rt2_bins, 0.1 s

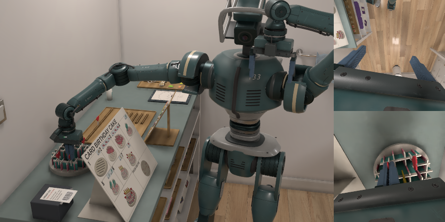R 393 -622 86, -1 -1 -100, 26 -97 1, 3. L 314 161 540, 0 0 -100, 0 100 0, 110. Base. Camera 1588 440 1001, -81 -41 -42, -45 89 -1

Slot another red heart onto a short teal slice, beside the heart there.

0 128 128 128 128 128 128 255 128 128 128 128 128 128 0 128 128 128
